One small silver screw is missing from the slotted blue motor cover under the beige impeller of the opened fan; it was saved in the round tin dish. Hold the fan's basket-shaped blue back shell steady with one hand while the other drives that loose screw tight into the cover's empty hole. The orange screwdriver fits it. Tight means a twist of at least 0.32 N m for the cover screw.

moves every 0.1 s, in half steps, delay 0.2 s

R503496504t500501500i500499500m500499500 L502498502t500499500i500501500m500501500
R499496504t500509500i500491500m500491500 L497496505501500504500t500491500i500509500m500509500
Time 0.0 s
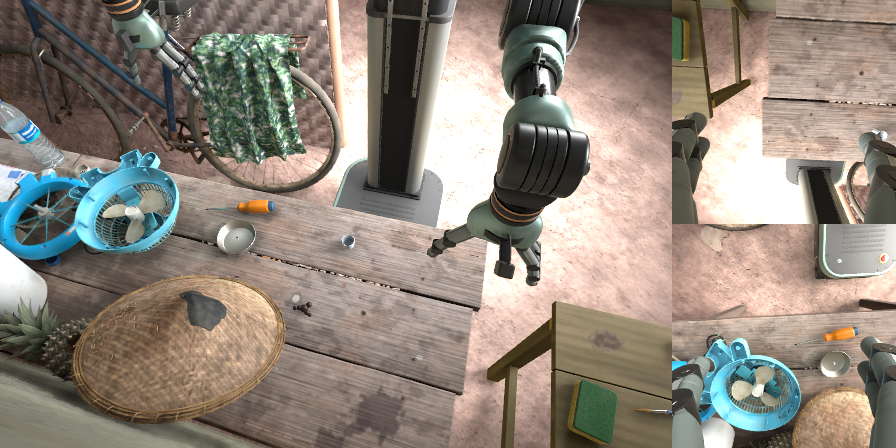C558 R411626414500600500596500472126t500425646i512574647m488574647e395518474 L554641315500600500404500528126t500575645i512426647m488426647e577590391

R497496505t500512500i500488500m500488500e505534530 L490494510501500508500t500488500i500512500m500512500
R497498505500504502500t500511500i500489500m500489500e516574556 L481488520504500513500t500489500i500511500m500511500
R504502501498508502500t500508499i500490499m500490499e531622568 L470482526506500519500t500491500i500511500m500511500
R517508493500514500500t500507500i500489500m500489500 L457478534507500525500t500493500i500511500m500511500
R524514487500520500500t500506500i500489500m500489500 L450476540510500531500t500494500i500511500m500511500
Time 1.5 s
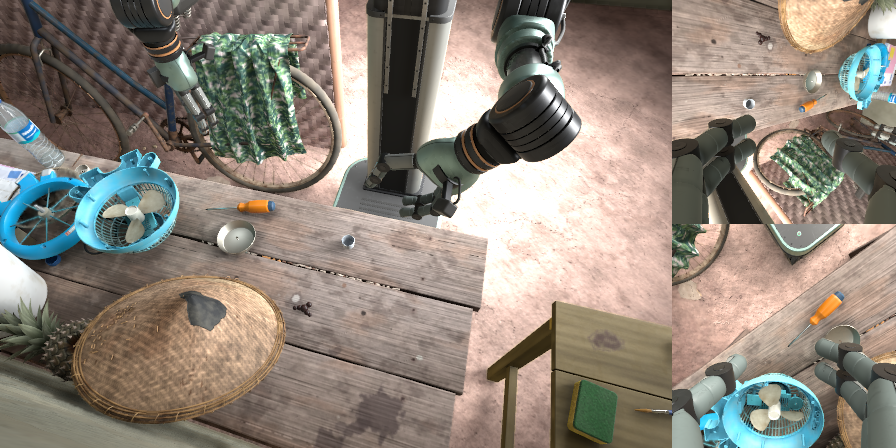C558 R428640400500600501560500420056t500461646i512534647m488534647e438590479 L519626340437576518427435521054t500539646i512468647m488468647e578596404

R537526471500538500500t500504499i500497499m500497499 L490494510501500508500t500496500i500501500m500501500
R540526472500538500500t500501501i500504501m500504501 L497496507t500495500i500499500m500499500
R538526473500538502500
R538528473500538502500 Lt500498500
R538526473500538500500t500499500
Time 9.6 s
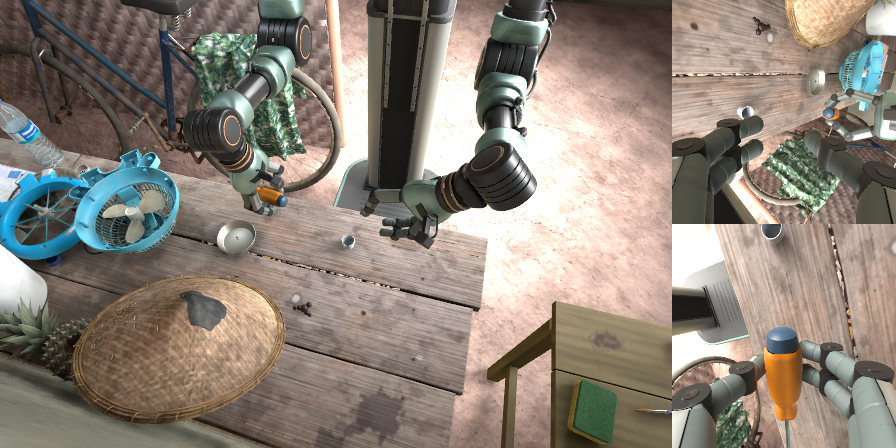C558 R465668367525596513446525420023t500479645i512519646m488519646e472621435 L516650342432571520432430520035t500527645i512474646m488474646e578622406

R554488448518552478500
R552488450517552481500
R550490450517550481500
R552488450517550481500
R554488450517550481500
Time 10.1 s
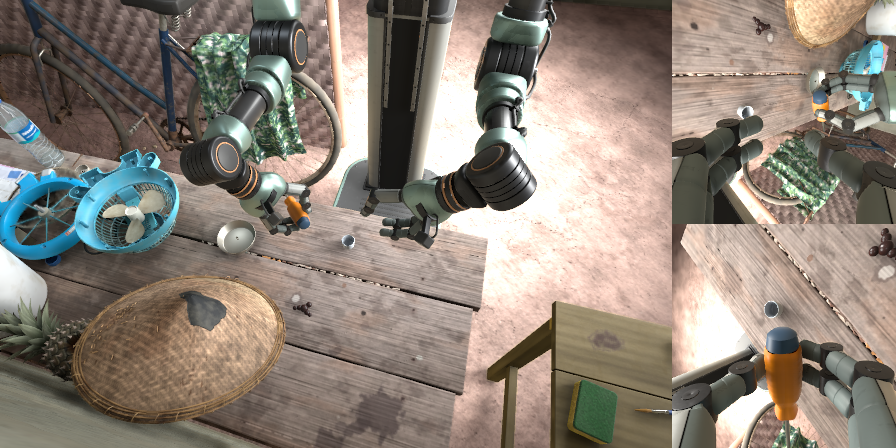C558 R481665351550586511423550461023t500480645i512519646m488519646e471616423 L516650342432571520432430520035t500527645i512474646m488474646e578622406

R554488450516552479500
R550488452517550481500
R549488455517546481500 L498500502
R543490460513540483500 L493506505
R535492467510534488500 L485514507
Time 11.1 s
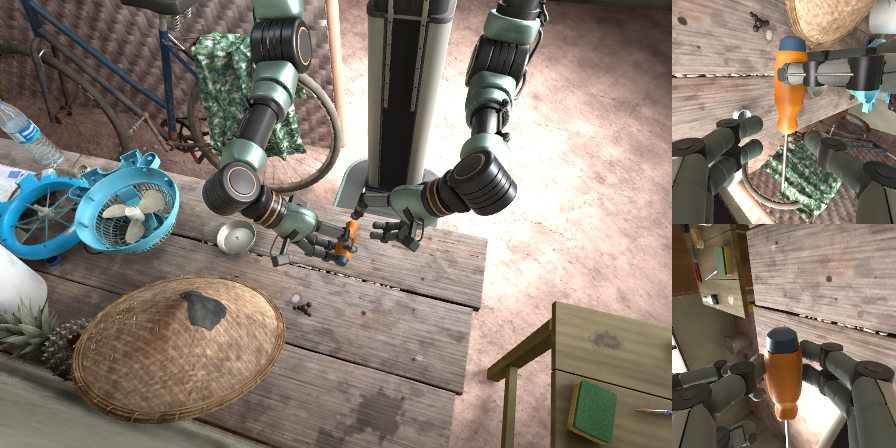C558 R499661333570570490432571520023t500480645i512519646m488519646e474612417 L509657344432570520432429520035t500527645i512474646m488474646e573622409

L483516507
R501498504500500500500
R500496502
L500498502
hold
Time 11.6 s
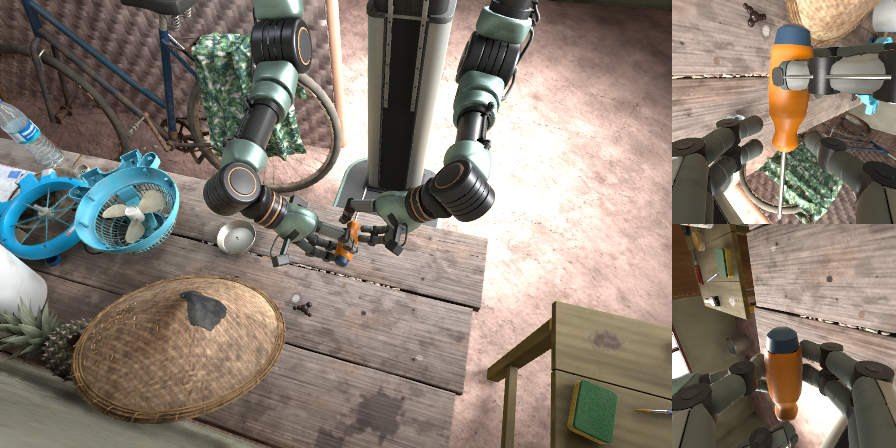C558 R500661333570570490432571520023t500480645i512519646m488519646e474612417 L506661346432570520432429520035t500527645i512474646m488474646e570622410

Lt500497500i500504500m500504500
Lt500496500i500505500m500505500
hold
Lt500496500i500505500m500505500
Lt500496500i500505500m500505500
Li500505500m500505500
Lt500496500i500505500m500505500
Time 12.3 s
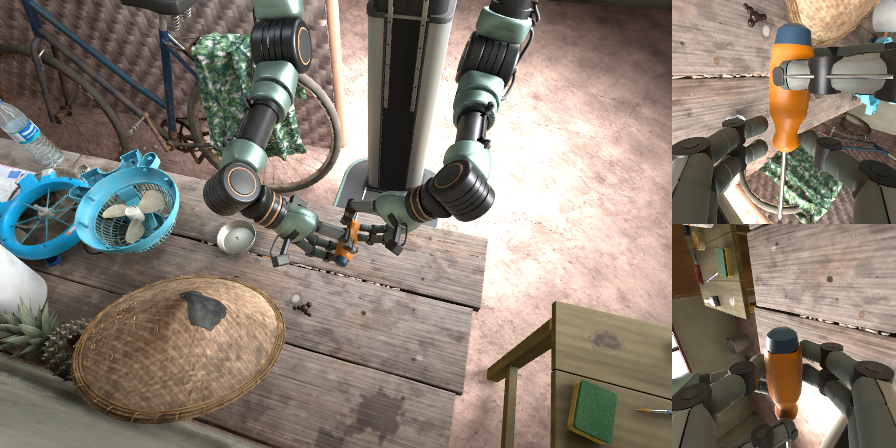C558 R499661333570570490432571520023t500480645i512519646m488519646e474612417 L506661346432570520432429520023t500521645i512480646m488480646e570622410

Lt500496500i500505500m500505500
Lt500501500i500505500m500505500
Lt500499500i500501500m500501500
Lt500490496i500507497m500507497
Lt500479491i500514494m500513494
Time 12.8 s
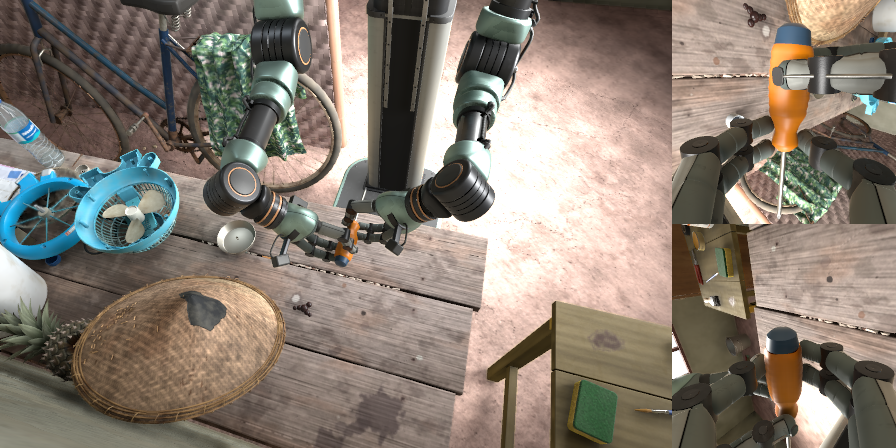C558 R499661333570570490432571520023t500480645i512519646m488519646e474612417 L506661346432570520432429520018t500520646i512485647m488485647e570622410

Lt500473487i500520491m500519491
Lt500475488
Li500520491
hold
Li500521491
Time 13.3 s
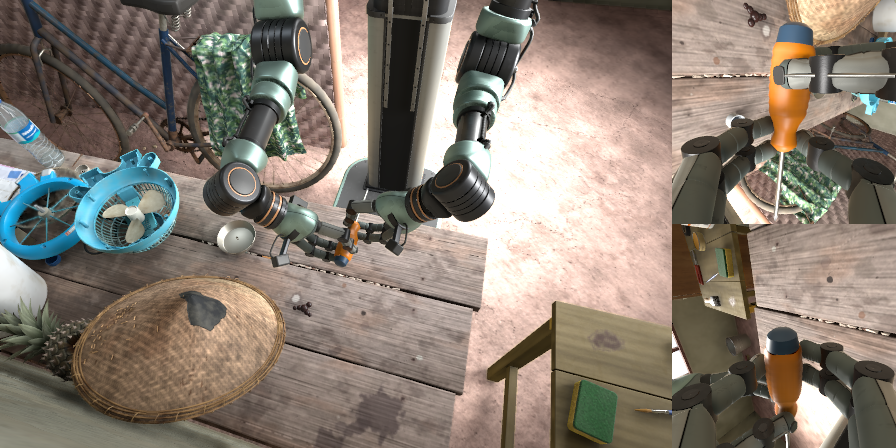C558 R499661333570570490432571520023t500480645i512519646m488519646e474612417 L506661346432570520432429520013t500516644i512485646m488488646e570622410

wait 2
Rt500516494i500486495m500486495 Li500522490m500513494
Rt500501500i500499500m500499500
Rt500499500i500501500m500501500
Rt500498500i500503500m500503500
Rt500497500i500503500m500503500
Rt500493500i500507500m500508500
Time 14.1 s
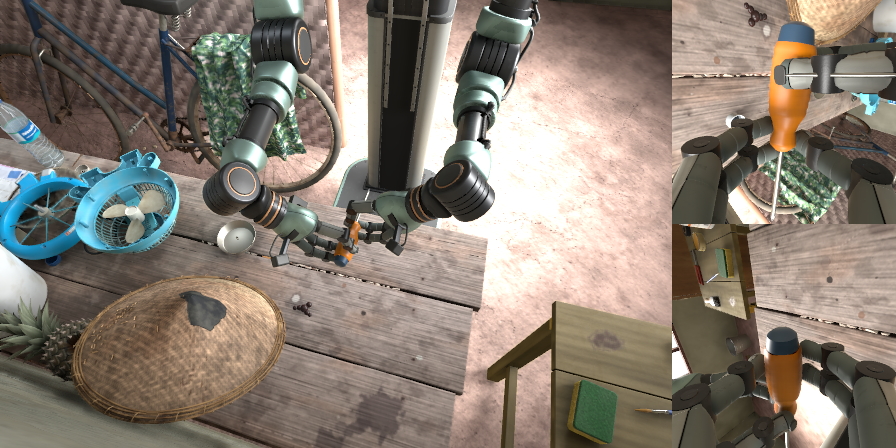C558 R499661333570570490432571521028t500477645i512522647m488521647e474612417 L506661346432570520432429519011t500516644i512485647m488490645e570622410

Rt500492500i500507500
Rt500495500i500505500
hold
hold
hold
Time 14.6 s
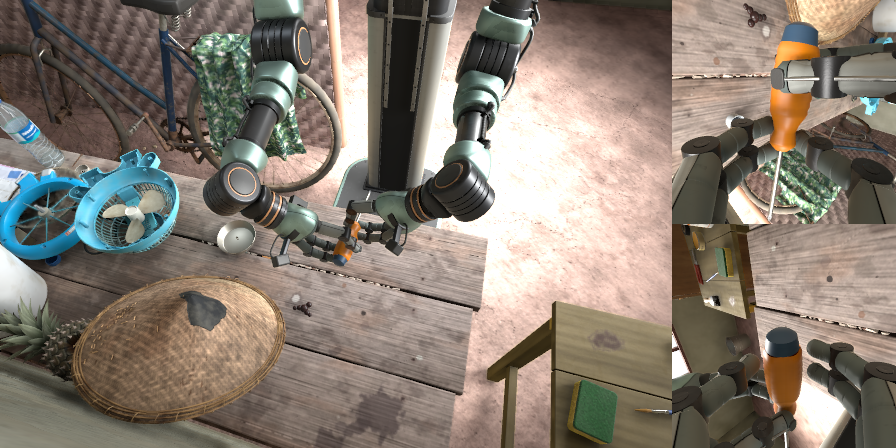C558 R499661333570570490432571520042t500470645i512529647m488529647e474612417 L506661346432571520432429520011t500516644i512485647m488490645e570622410

hold
R496494503
R489486504
R481478506
R473470507
R472472505
R478478504 Li500523489m500512495
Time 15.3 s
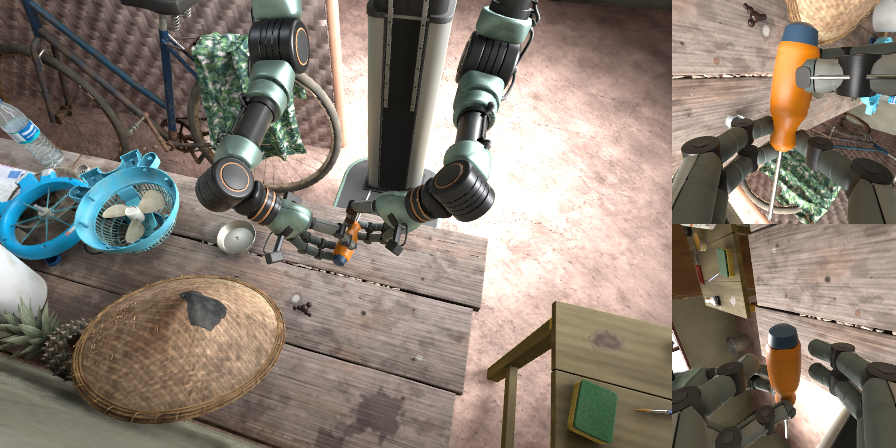C558 R495656334570571490432570520042t500470645i512529647m488529647e472612417 L506661346432570520432429520011t500516644i512485647m488490645e570622410

R489484504
hold
hold
R500498502
hold
R494498503498496502500t500508501i500492500m500491500
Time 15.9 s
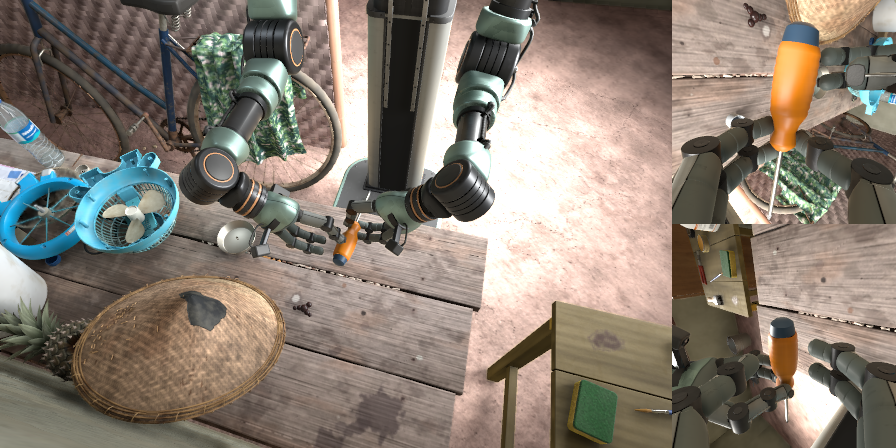C558 R493654334570570490432571520042t500470645i512529647m488529647e470612418 L506661346432571520432429520011t500516644i512485646m488490645e570622410

R487500508497492507500t500511501i500488500m500487500
R476504514496484511500t500512500i500488500m500487500
R465506521493476516500t500504499i500497499m500496499
R452508525490468522500t500515494i500489496m500489496
R441512531487462527500t500504499i500497499m500497499
R435512534485456529500t500513496i500490498m500489497 L502498502498504500500
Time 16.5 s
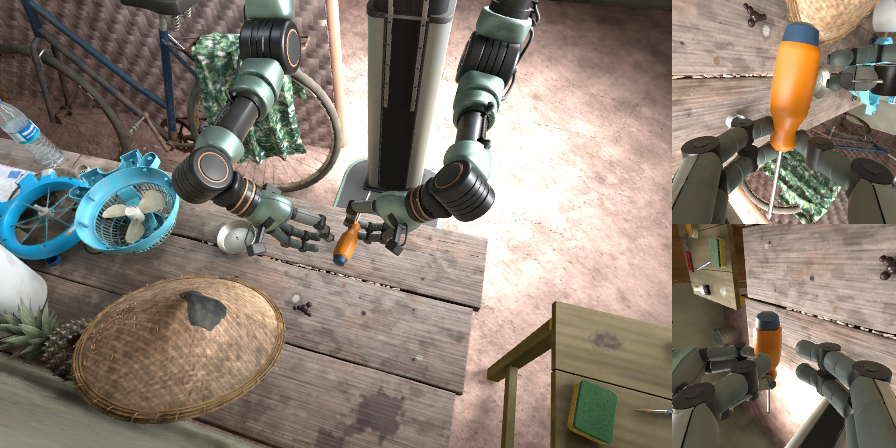C558 R486656337564577496424564507020t500481645i512518646m488517647e468611417 L506661346432571520432429520011t500516644i512485646m488490645e570622410

R432514539485454531500t500517492i500486495m500485494 L506496501492508501500
R434514538485454531500t500499501i500501501m500501501 L510494498487514504500
R432516539485454531500t500490505i500506503m500507503 L516492497481520506500
R434514538485454531500t500488506 L520492496475526509500
R432516539486454533500 L522490496467532510500
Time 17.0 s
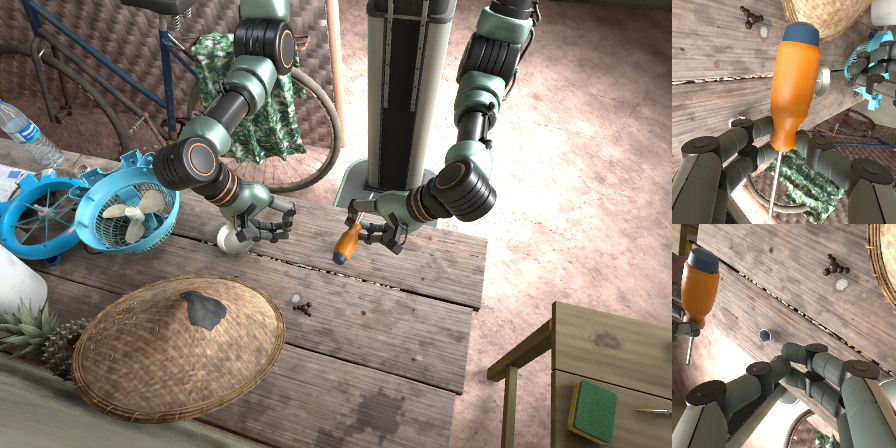C558 R466660347538592506415538463002t500491643i512510645m488509645e465613420 L507660345432571521436430532011t500516644i512485646m488490645e571622409

R434520538487454531500 L524490496463538511500
R434526538487456529500 L526488495461540511500
R435538536487460527500 L525488493461540511500i500523488m500511496
R441552531488468525500 L525488493463538511500
R448564526493474518500 L527488493463540511500
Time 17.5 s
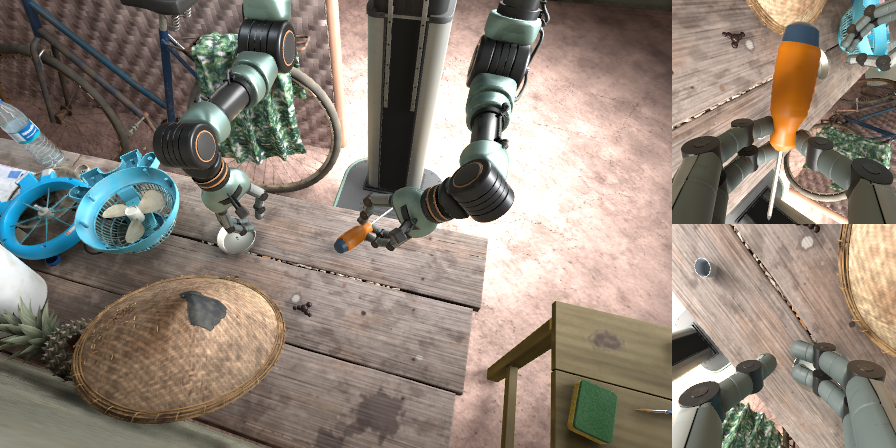C558 R449666356512599504428512431012t500485646i512514647m488514646e464619431 L513658343432571520457440567011t500516644i512485646m488490645e576622408

R459568520496484511500 L525490493463540511500
R468568514497492507500 L525490493462540513500
R475564511 L526488495462540513500
R483552507 L526488495463538511500
R491536506498500500500 L526490495463536511500
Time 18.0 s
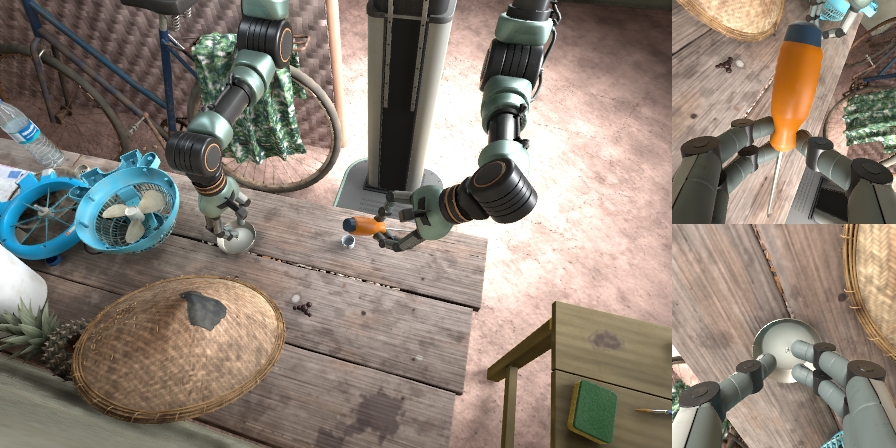C558 R437684361500600501440500420012t500485646i512514647m488514646e461621437 L519656341432571521492465593011t500516644i512486646m488490645e582622405

R494520503 L524490496467534510500
L520492496473528507500
R500498502 L514492498479522506500
L508494499487514504500
L506496501492508503500
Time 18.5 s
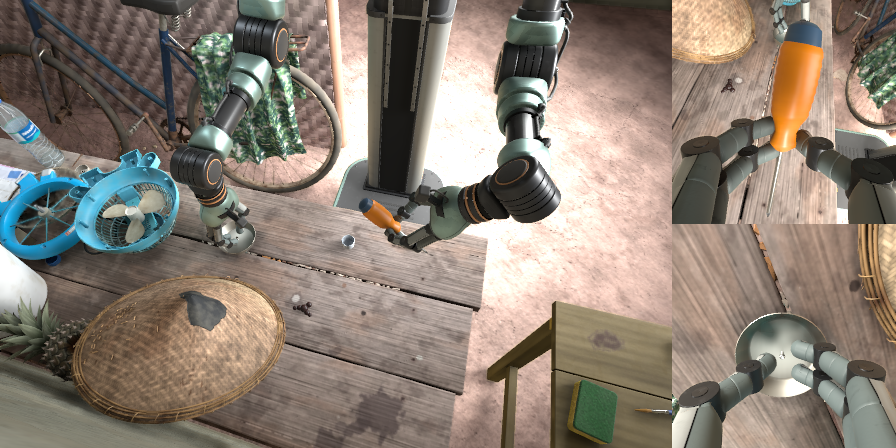C558 R435691362500600500440500420012t500485646i512514647m488514646e460621437 L525654340433571520523494597011t500516644i512486646m488490645e587622404

L504498501496504501500
L500498502
hold
hold
R500508502
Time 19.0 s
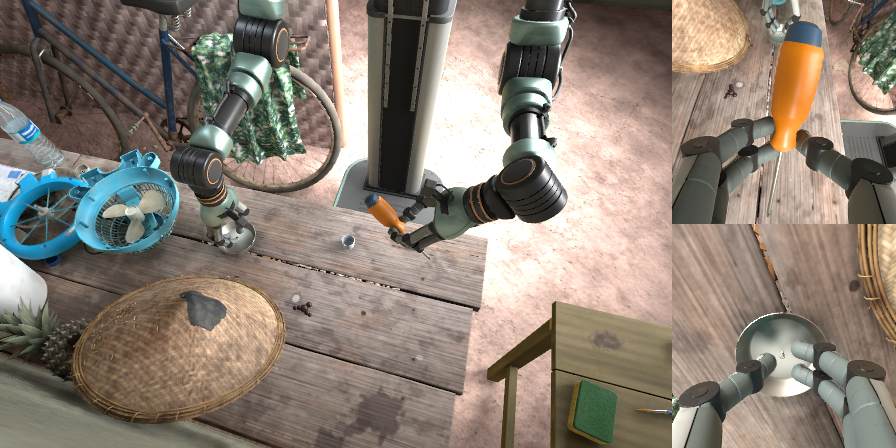C558 R435691362500600500440500420012t500485646i512514647m488514646e460621437 L526654340433571520529500596011t500516644i512486646m488490645e587622404

R500516502
R500518502500498500500
R500516502
R500516502
R500512502
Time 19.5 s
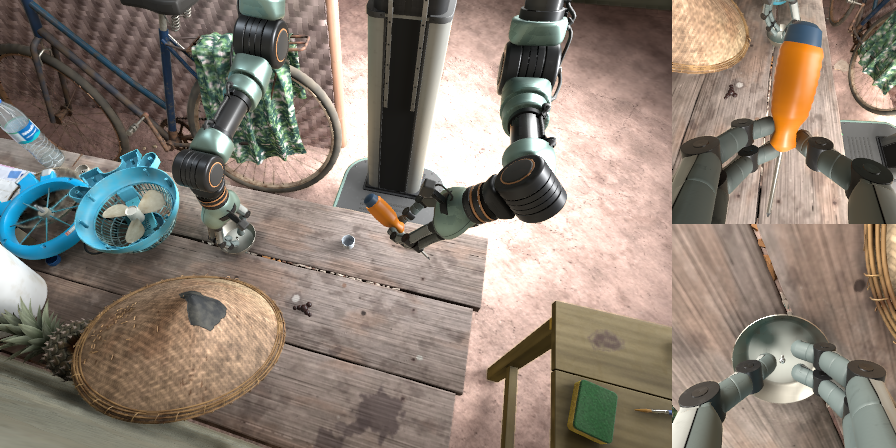C558 R435694362500600500441500419012t500485646i512514647m488514646e460620436 L526654340433571520529500596011t500516644i512486646m488490645e587622404

R500506502
hold
hold
hold
Rt500505500i500495500m500496500
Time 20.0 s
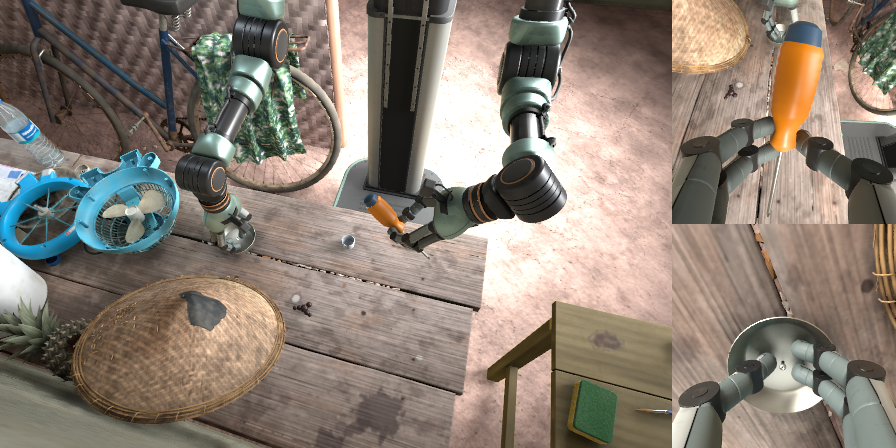C558 R435697362500600500441500419012t500485645i512514647m488514646e460620436 L526654340433571520529500596011t500516644i512486646m488490645e587622404

hold
R503502504i500495500m500496500
Rt500505500i500495500m500496500
Rt500505500i500495500m500496500
Ri500495500m500496500
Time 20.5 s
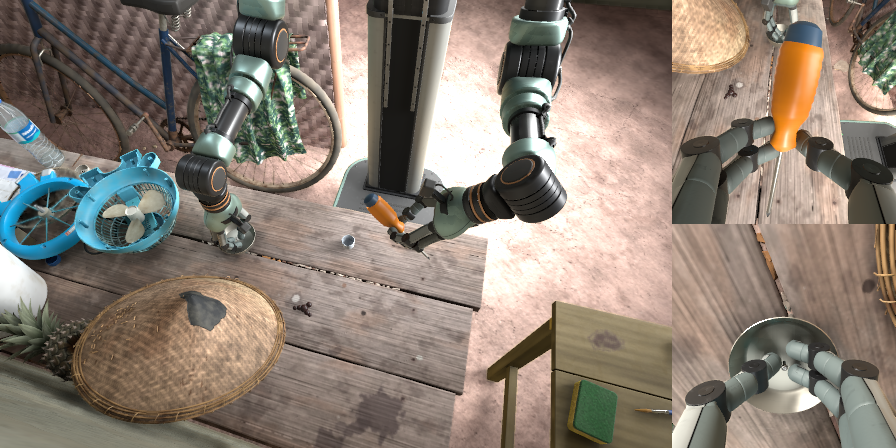C558 R435697362500600500441500419002t500490645i512509647m488510646e460620436 L526654340433571520529500596011t500516644i512486646m488490645e587622404

Rt500501500i500499500m500499500
Rt500502498i500499498m500497498
R500502502t500503498i500498498m500496498
Rt500505498i500497499m500495498
hold
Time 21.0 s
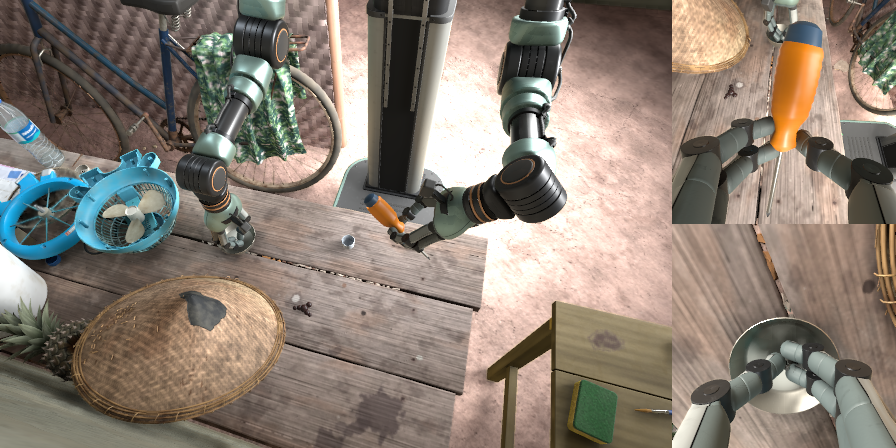C558 R435697362500600500441500419000t500494644i512505645m488507646e460620436 L526654340433571520529500596011t500516644i512486646m488490645e587622404

hold
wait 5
Lm500510497
hold
hold
R500494502
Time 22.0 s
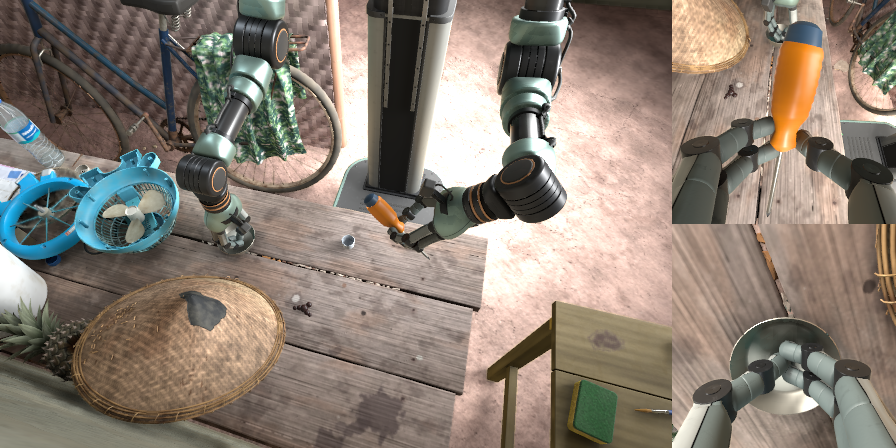C558 R435697362500600500441500419000t500495644i512504646m488505645e460620436 L526654340433571520529500596011t500516644i512486646m488490646e587622404

R500490502
R500484502
R500480502
R500478502
R500478502
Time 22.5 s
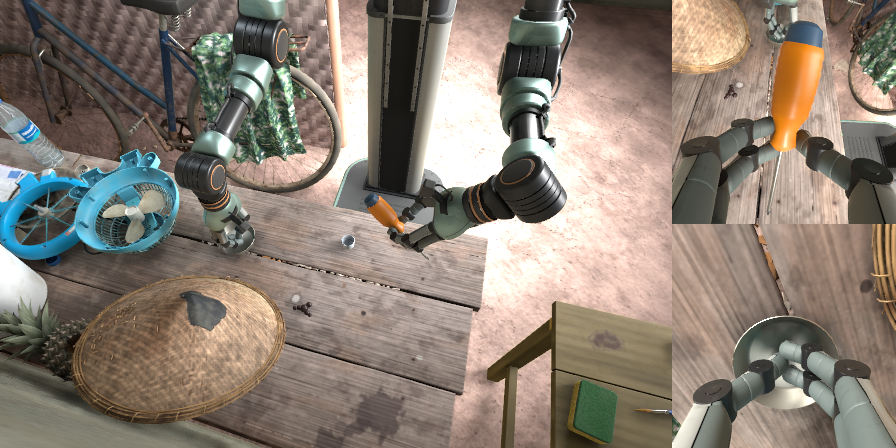C558 R435694362500600500441500419000t500495644i512504646m488505645e460620436 L526654340433571520529500596011t500516644i512486646m488490646e587622404

R500478500
R500480500
R500482502t500501500i500499500m500500501
R500486502
R500490502
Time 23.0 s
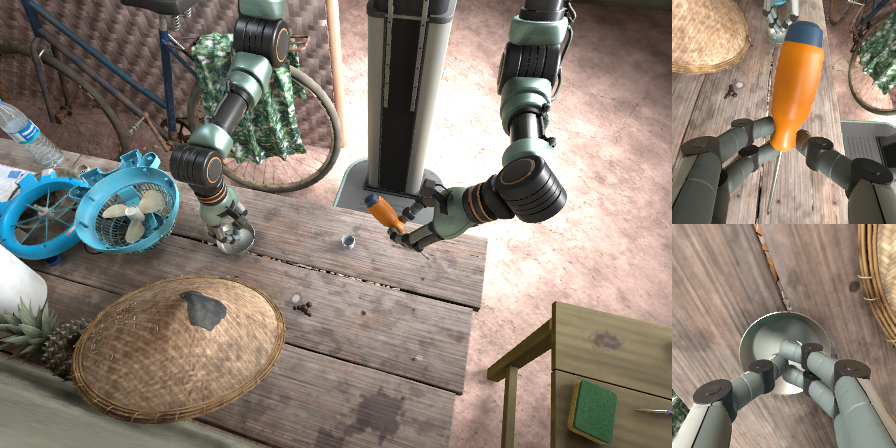C558 R435689362500600500441500419000t500495645i512505646m488506646e460621437 L526654340433571520529500596011t500516644i512486646m488490646e587622404

Ri500498499m500499499
Rt500502499
hold
Rm500499500
R500500500500494498500t500499500i500501500m500501500
R500500500498486498500t500495501i500505501m500504501
R498500500498476498500t500492501i500507501m500506501
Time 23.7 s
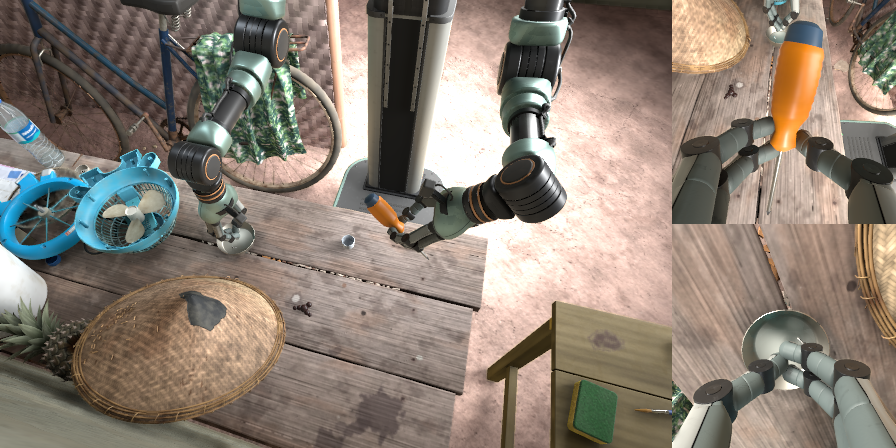C558 R435688362500600500441500419000t500495645i512504646m488506646e460621437 L526654340433571520529500596011t500516644i512486646m488490646e587622404

R498502500497466496500
R498504498497458496500i500504500
R498504498495452497500
R498502498495446497500
R496504499495444495500
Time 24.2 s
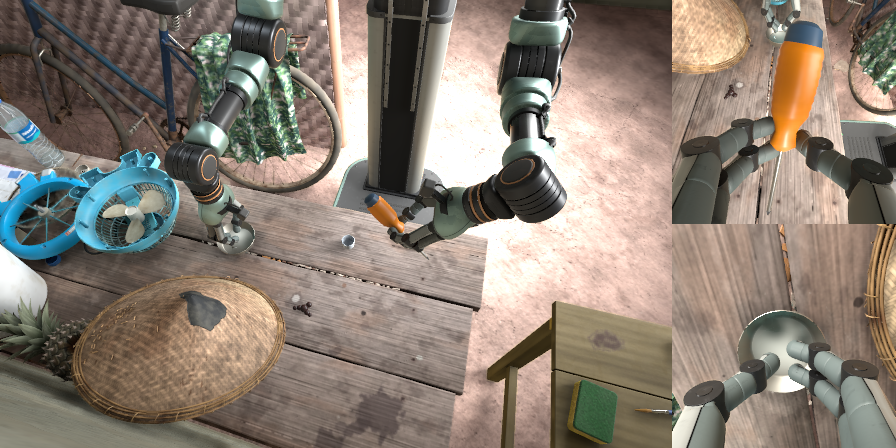C558 R435690361503600498471499404008t500487646i512511647m488511647e458620437 L526654340433571520529500596011t500516644i512486646m488490646e587622404

R496504499495444495500
R496504499495444495500
R498504498495444497500
R496504499495446497500 L502498502
R498504498495444495500
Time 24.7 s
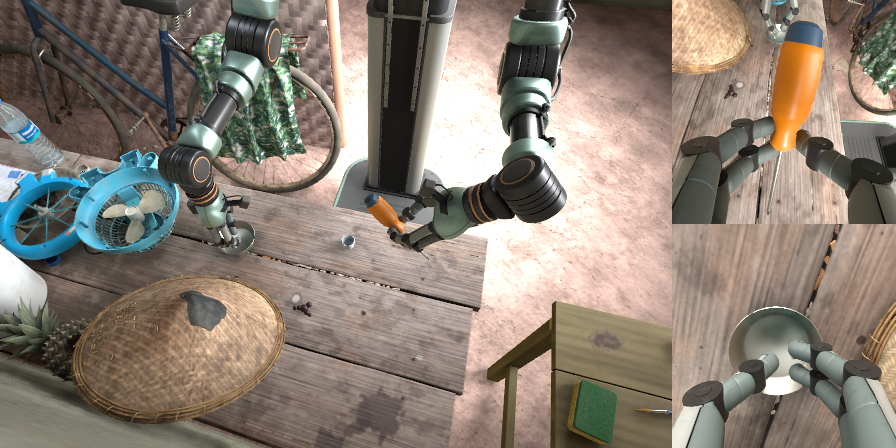C558 R434691360508600497521495402008t500487646i512512647m488512647e455619436 L526654340433571520529500596011t500516644i512486646m488490646e587622404

R496504499495444495500
R496504499495446497500
R496502499495450497500
R498502498495456497500
R500502498495464497500
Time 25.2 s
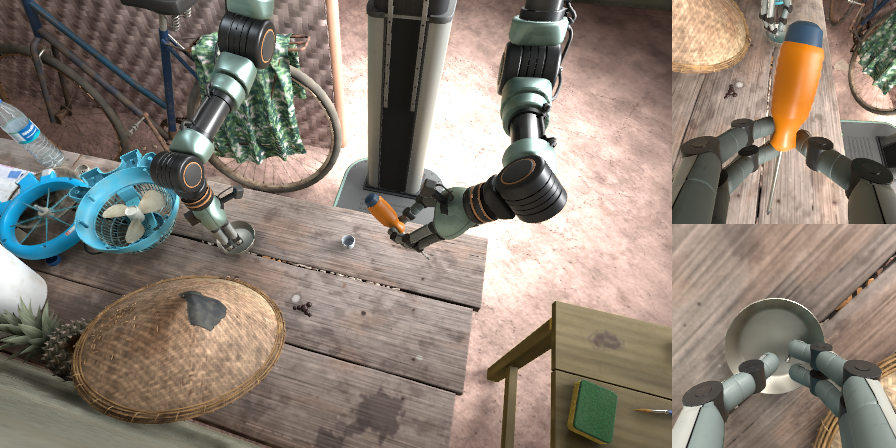C558 R433693360513599498561490422008t500487646i512512647m488512647e453618433 L526654340433571520529500596011t500516644i512486646m488490646e587622404

R500502500498474498500
R500498500498484500500
R500498502
R502498502500498500500
hold
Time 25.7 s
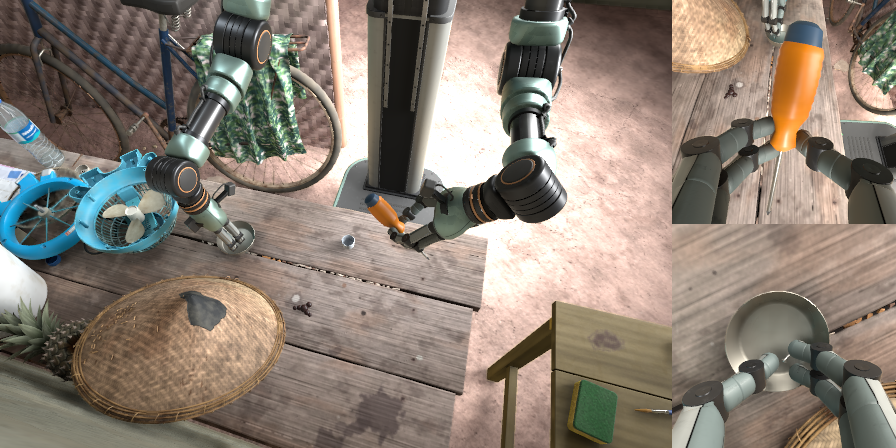C558 R432693359515599499579487440008t500487646i512512647m488512647e452617432 L526654340433571520529500596011t500516644i512486646m488490646e587622404

hold
R500502502500502500500
R502508500500504500500
R502510500500506502500
R502510500
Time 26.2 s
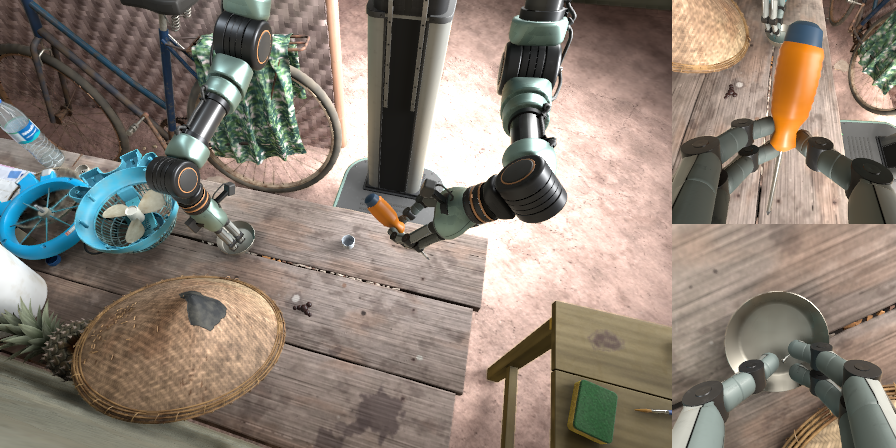C558 R432694359515599499579487440008t500487646i512512647m488512647e452616431 L526654340433571520529500596011t500516644i512486646m488490646e587622404

R500508500
R500508502
R501508504
R502510502
R502510502t500498501
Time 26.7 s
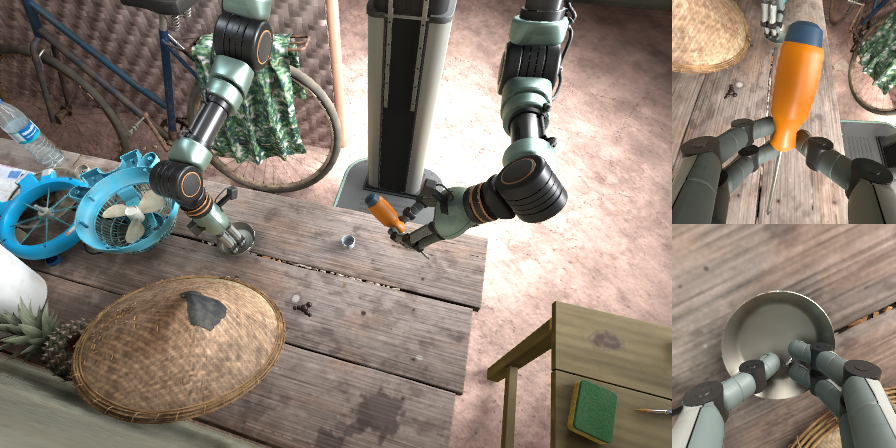C558 R432696359514599499577488438007t500488645i512512647m488512647e452616430 L526654340433571520529500596011t500516644i512486646m488490646e587622404

Rt500497502
Rt500496502
hold
Rt500495503
R503508504t500494503
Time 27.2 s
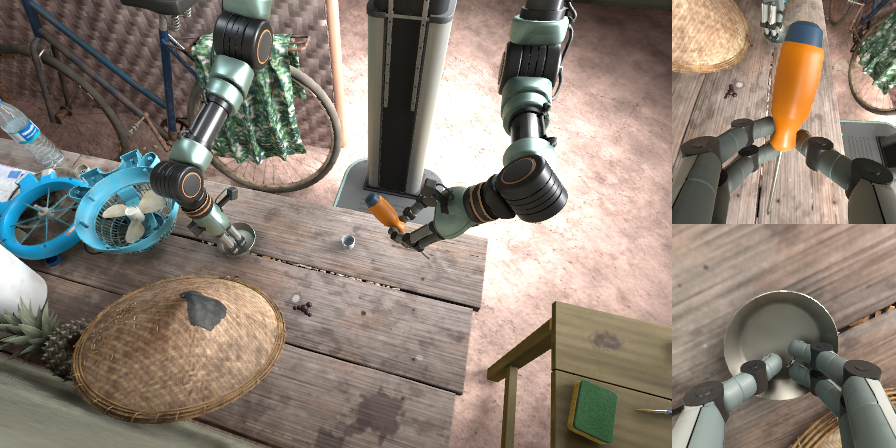C558 R432696359514599499577488438005t500490644i512512647m488512647e452616430 L526654340433571520529500596011t500516644i512486646m488490646e587622404

R503498504
R503488504t500493503
R503478504500500502500
R502472502499498508500t500499500 Li500523488m500511495
R504470499499496514500t500503499
R506474499499496518500
R506480499501496516500t500503499
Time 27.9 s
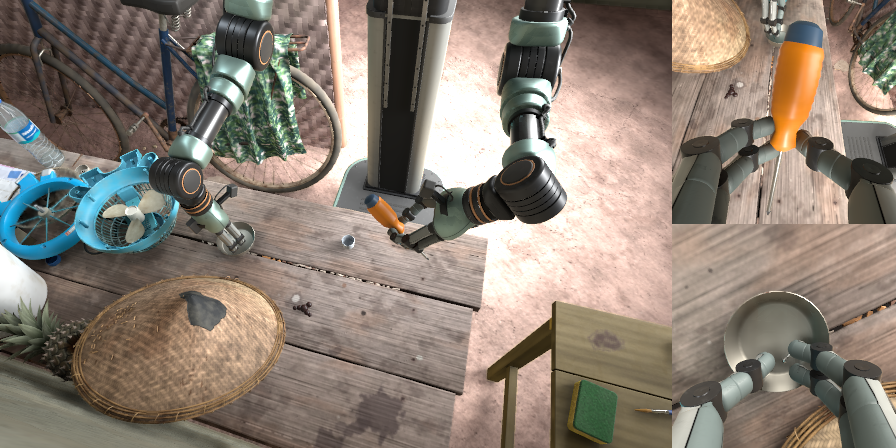C558 R433692359510599499578491439011t500484647i512512647m488512647e455618433 L526654339433571520529500596011t500516644i512486646m488490646e587622404

R504486499502498510500
R500492498501498506500
hold
hold
hold
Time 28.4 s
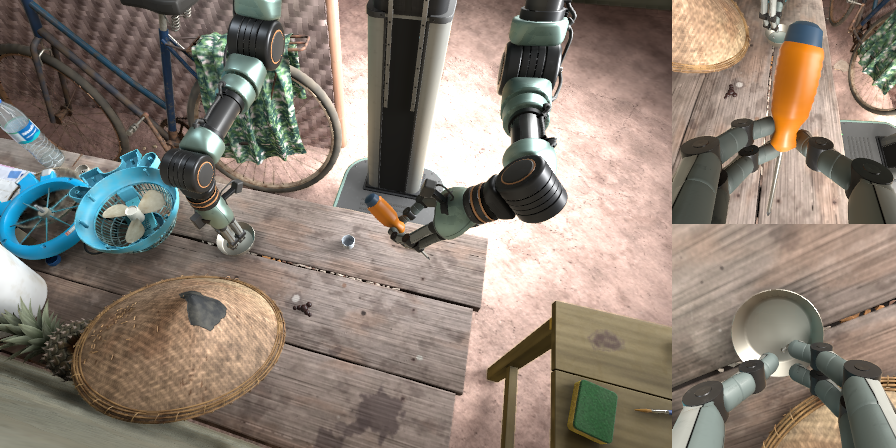C558 R433689358500600500580500441008t500487646i512512647m488512647e458619433 L526654340433571520529500596011t500516644i512486646m488490645e587622404

Rt500497501i500503501m500503501
Rt500482505i500518505m500518505
Rt500460506i500538505m500540505
Rt500449501i500553500m500552500
Rt500455495i500544496m500545496
Ri500530494m500529494
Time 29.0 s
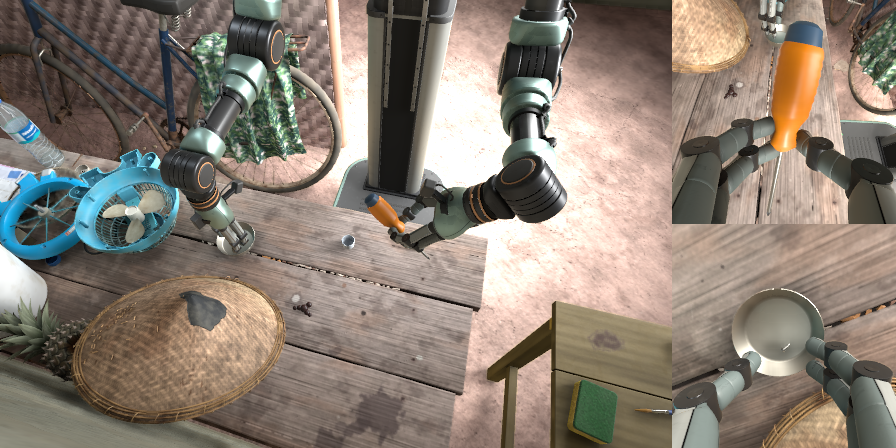C558 R433689358500600500580500441075t500453652i512544653m488545653e458619433 L526654340433571520529500596011t500516644i512486646m488490645e587622404

Rt500487495
Rt500495498
hold
Rt500508500i500492500m500493500
Rt500512500i500488500m500489500
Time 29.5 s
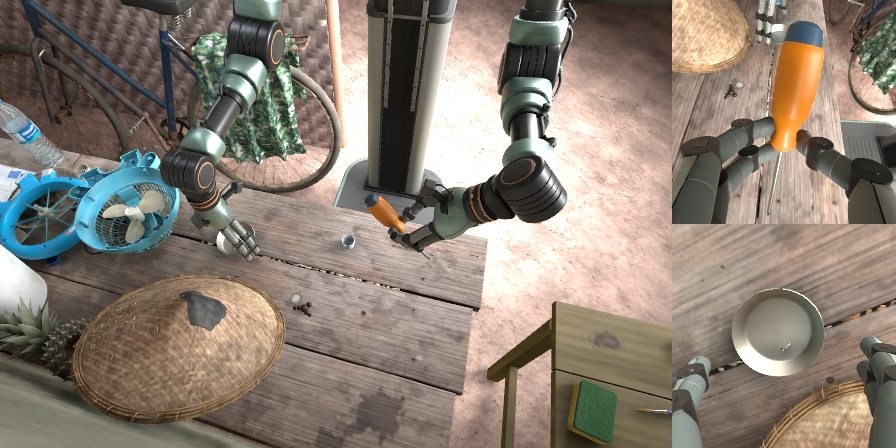C558 R433689358500600500580500441126t500425646i512574647m488573647e458619433 L526654340433571520529500596011t500516644i512486646m488490645e587622404

Rt500512500i500489500m500489500
Rt500509499i500490499m500490499
Rt500507499i500490499m500490499
Rt500506500i500489500m500490500
Rt500506500i500488500m500489500
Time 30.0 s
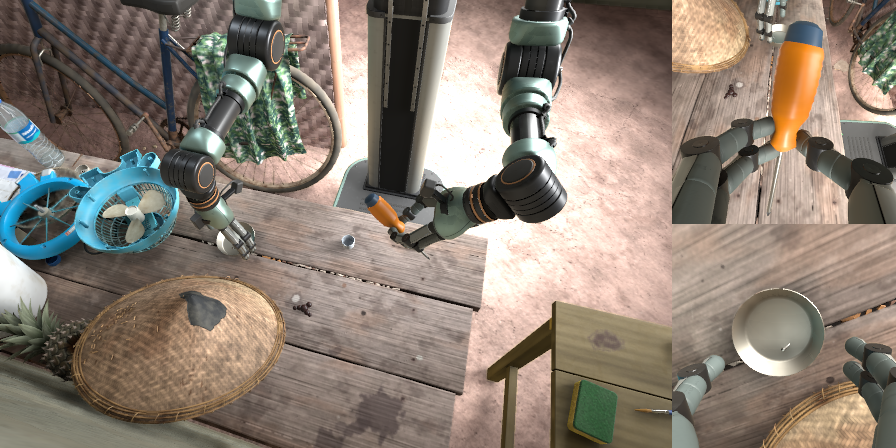C558 R433689358500600500580500441097t500442645i512555647m488556647e458619433 L526654340433571520529500596011t500516644i512486646m488490645e587622404

Rt500506500i500488497m500488498
Rt500507500i500488493m500489495
Rt500508500i500487487m500488489
Rt500508498i500488487m500487486
Rt500509495i500489491m500489489
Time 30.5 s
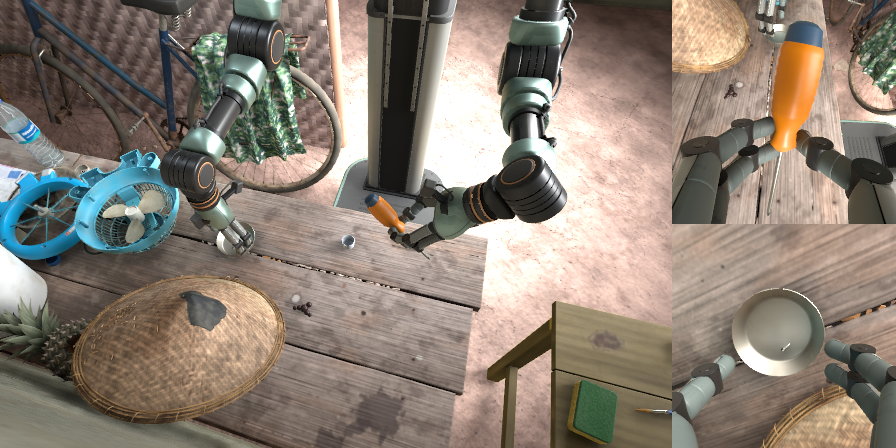C558 R433689358500600500580500441072t500450646i512538640m488540642e458619433 L526654340433571520529500596011t500516644i512486646m488490645e587622404

Rt500509491i500490495m500490493
Rt500510488i500491498m500491498
Rt500511488i500487499m500488499
Rt500509492i500493500m500489500
Rt500507496i500495500m500495500
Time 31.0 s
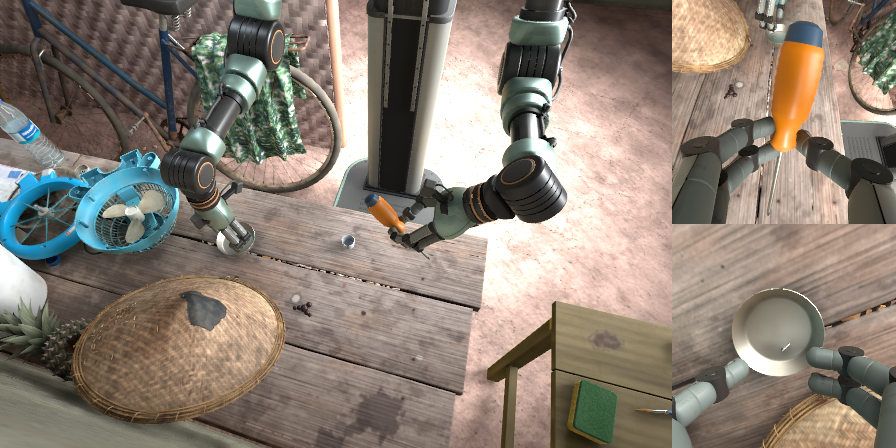C558 R433689358500600500580500441040t500466633i512522630m488523631e458619433 L526654340433571520529500596011t500516644i512486646m488490645e587622404

Rt500506499i500497500m500496500
Rt500506500i500497500
Rt500508500
Rt500506500
Rt500506500m500499500
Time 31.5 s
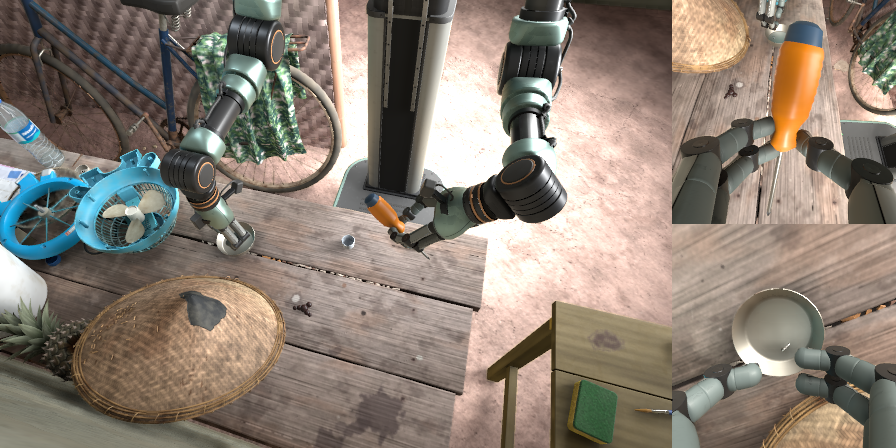C558 R433689358500600500580500441023t500476629i512515630m488516631e458619433 L526654340433571520529500596011t500516644i512486646m488490645e587622404

Rt500505500
Rt500501500i500499500
Rt500503498i500497498m500496498
Rt500501500i500499500m500499500
Rt500504499i500498499m500497499
Rt500501501i500502501m500502501
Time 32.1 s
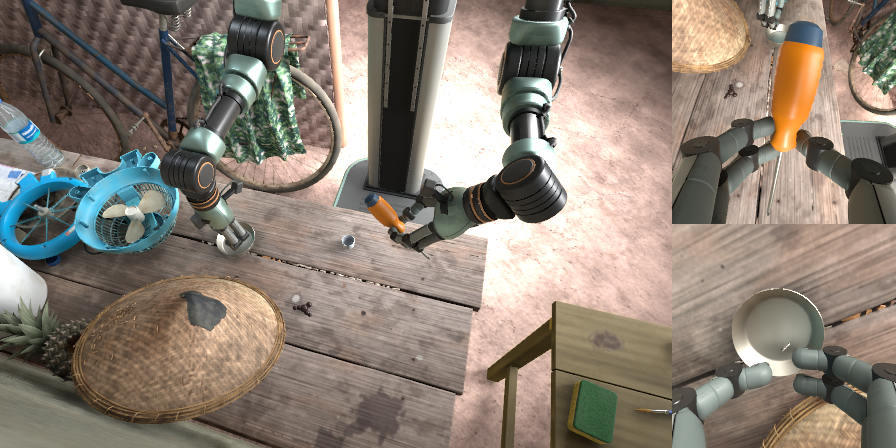C558 R433689358500600500580500441013t500484629i512513630m488513630e458619433 L526654340433571520529500596011t500516644i512486646m488490645e587622404

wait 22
Lm500510496
hold
hold
hold
hold
hold
hold
hold
hold
hold
hold
hold
hold
hold
R506496499502506502500
R509494494505510505500
R514494489510516510500
R518494487515520514500
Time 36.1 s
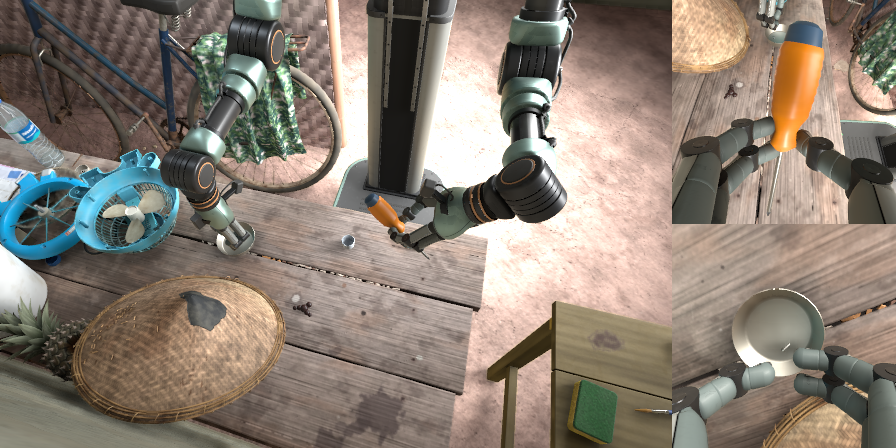C558 R434688357498600502578502438014t500484629i512515630m488515630e459618431 L526654340433571520529500596011t500516644i512486646m488490645e587622404

R523494484517526517500
R525494481518528519500
R521494484517526517500
R518494487515522514500
R513494492510516510500
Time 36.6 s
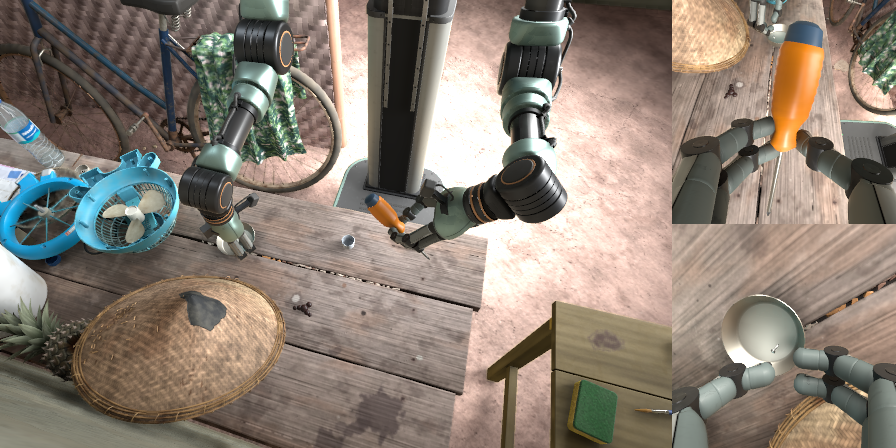C558 R438688353487598516563521425014t500484629i512515630m488515630e466612418 L526654339433571520528500596011t500516644i512486646m488490645e587622404

R509494496505510507500
R504496499503506504500
hold
hold
hold
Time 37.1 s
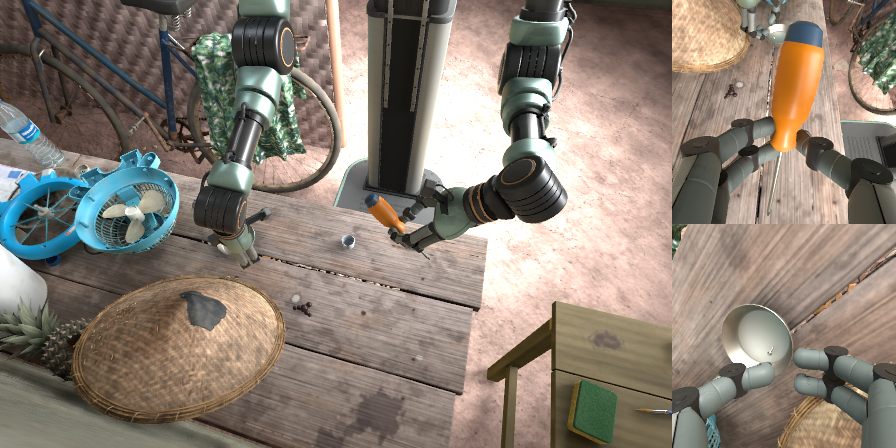C558 R441687351483595525552531420014t500484629i512515630m488515630e467607411 L526654340433571520529500596011t500516644i512486646m488490645e587622404

R500502502 L500502502
R501514504e499514496 L500514502e499516496
R500530502e499532496 L500530502e499532496
R501536504e499538496 L500536502e499540496
R500528500e499530496 L500528500e499532496
